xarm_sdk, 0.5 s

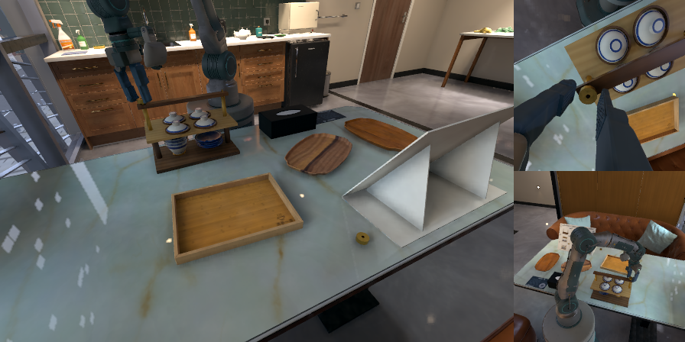R 217 -436 973, 9 5 -100, 88 47 10, 37. Base. Camera 988 -703 1187, -60 57 -56, 71 71 -3
arm.set_servo_cartesian([216.6, -435.7, 972.6, 174.3, -0.2, 117.9])
arm.set_gripper_position(353)
base.move(0.0, 0.0, 0.0)

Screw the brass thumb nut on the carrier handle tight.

arm.set_servo_cartesian([201.2, -427.2, 972.1, 173.8, -0.5, 182.0])
